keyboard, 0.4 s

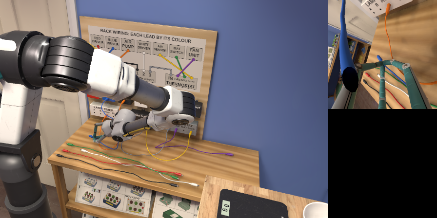R -316 821 1110, -60 67 44, 54 74 -39, 0, tips 0 -2 200, 6 3 201, -5 4 201. Base. Camera 1629, 2 50 87, 100 -4 0

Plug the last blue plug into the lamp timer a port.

> a3 r19 w12 k1 e4 l1 z54 thumb 0 12 -8 index -14 -9 -11 middle 15 -9 -12
